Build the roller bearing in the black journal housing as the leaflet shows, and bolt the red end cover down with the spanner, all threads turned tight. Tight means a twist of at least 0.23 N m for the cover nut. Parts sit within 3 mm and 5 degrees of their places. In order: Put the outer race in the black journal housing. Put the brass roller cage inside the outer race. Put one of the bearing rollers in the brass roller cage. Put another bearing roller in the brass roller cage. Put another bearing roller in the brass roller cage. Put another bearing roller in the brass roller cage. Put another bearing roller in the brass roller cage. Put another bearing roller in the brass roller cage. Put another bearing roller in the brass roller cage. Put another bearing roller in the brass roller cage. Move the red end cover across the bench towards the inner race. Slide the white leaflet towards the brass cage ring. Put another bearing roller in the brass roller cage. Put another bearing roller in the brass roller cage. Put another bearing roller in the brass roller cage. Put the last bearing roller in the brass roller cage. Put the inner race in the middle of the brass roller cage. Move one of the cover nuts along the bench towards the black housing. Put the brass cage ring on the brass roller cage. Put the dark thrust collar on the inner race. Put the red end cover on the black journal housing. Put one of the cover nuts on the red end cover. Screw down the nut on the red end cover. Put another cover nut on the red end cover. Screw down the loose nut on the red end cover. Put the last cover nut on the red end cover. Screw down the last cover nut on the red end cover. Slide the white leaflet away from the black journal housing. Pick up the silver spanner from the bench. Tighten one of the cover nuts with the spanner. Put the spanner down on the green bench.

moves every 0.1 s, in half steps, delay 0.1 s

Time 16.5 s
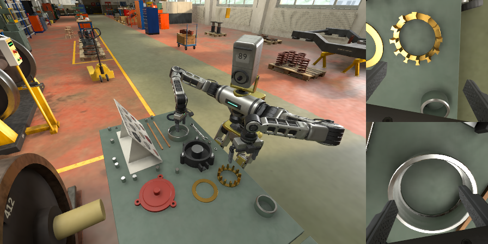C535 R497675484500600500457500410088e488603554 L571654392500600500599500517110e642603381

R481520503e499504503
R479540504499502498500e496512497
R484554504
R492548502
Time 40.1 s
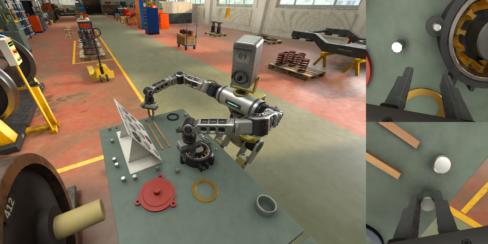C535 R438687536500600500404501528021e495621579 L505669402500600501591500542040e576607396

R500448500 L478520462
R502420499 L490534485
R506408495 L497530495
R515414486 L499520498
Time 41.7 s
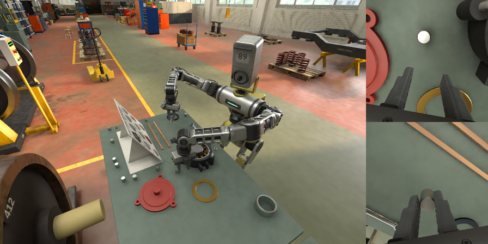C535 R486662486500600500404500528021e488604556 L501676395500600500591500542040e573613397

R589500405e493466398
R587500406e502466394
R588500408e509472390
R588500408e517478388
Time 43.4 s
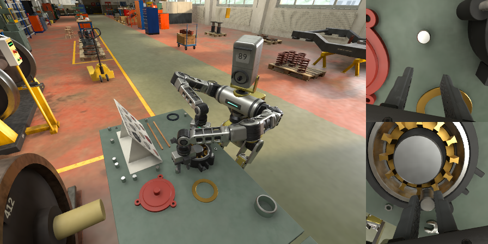C535 R525670446500600500405500530021e493598508 L501676395500600500591500542040e573613397

R500512500500498500500
R502518499
R502522499
R500524500
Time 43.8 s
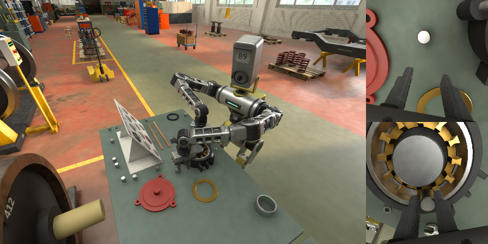C535 R525673445500600500404500529021e493600507 L501676395500600500591500542040e573613397

R500524500
R500520500
R500514500
hold
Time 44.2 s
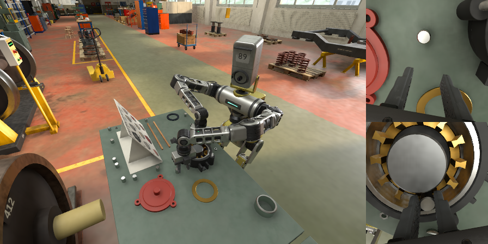C535 R525678445500600500404500529021e493602506 L501676395500600500591500542040e573613397

hold
hold
R500500500500500500510 L500488500
R500498500500500500507 L498476501
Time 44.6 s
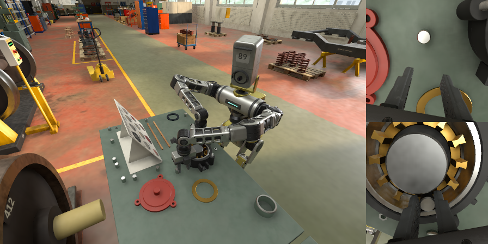C535 R525678445500600500404500529030e493602506 L501675395500600500591500542040e573612397

R500488500 L495466507
R498476501 L489464514
R498458501 L473476534500502500500
R496448502 L459494552
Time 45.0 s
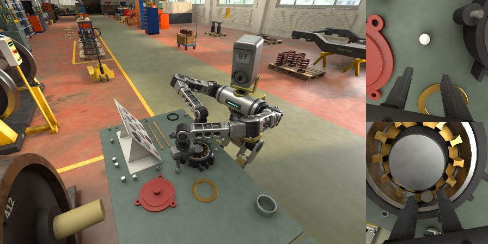C535 R525673445500600500404500529028e493600508 L498668399499600500591501541040e570610401

R481462512497502504500 L462512549
R460480523494506505512 L473522534
R432488539491508509500 L485532519500500500500
R408488554487510514500e480492593 L495538507
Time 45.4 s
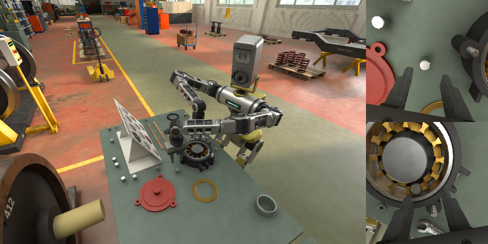C535 R516667450496600495406498533040e490597518 L491673407500600500591500541040e564614408

R396488560485512514500e483498607 L500528500
R392488562485512514500e488508612 L501512497
R391488565485512514500 L499504498
R391488565483512515500
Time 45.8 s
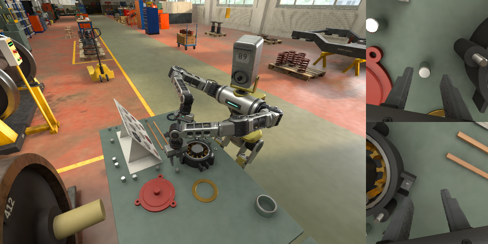C535 R493664464484597484410492542040e488599543 L491676407500600500591500541040e563616408

R389488564483512515500
R391488563483512515500
R391486563482512514500e521536588
R391486565482510514500e524536578
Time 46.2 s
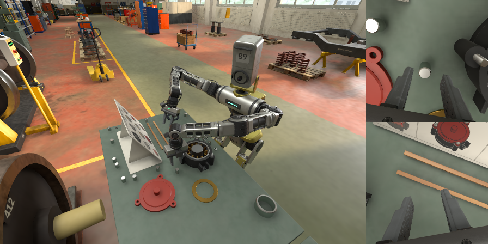C535 R468661478472592473415489551040e490607565 L491677407500600500591500541040e563616408

R390486565482510514500e525540570
R389486564482512514500e524536555
R391486563481512512500
R391484563481510512500
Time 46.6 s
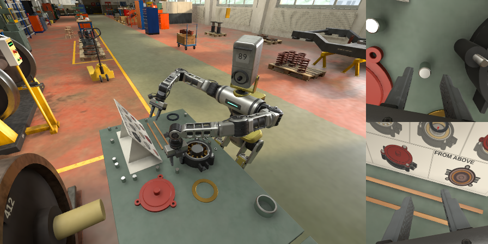C535 R444658492461584463420489560040e495615578 L491677407500600500591500541040e563616408

R391484565480510513500
R391484565480510513500
R391484565480510513500
R391486565479510511500
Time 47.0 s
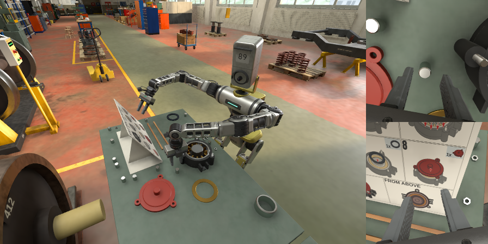C535 R419655507451574454426492567040e498620582 L491676407500600500591500541040e563616408

R391484565479510511500e492494488
R394484561479508511500
R402484555480508510500
R415488548484506508500
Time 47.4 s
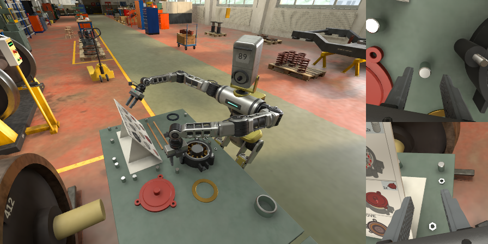C535 R396652521443562447431498572040e494620578 L491676407500600500591500541040e563616408

R441490530488504506500
R471494513493502504500
R490496503
R497500499
